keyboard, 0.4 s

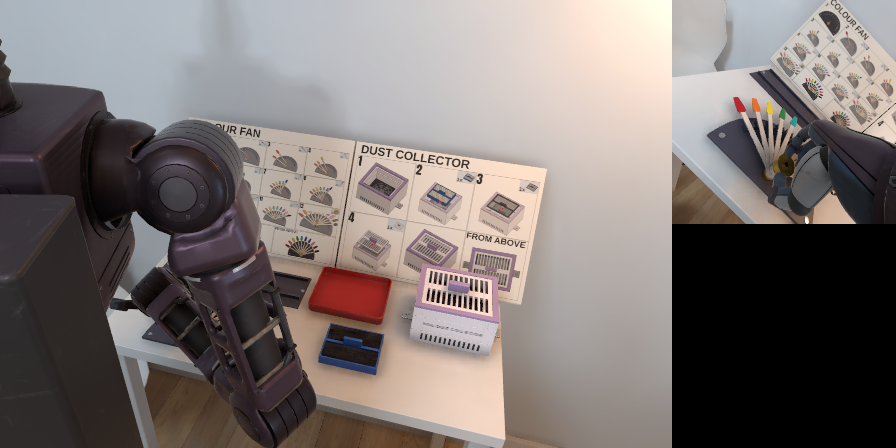R -247 686 670, -1 100 0, 15 0 99, 10, tips 13 23 91, 15 54 92, 6 38 53, -8 35 47, -18 35 43. Base. Camera 722, 3 55 84, 100 -5 0

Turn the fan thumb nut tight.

> d1 x10 thumb 0 -3 1 index -1 3 2 ring 0 1 -1
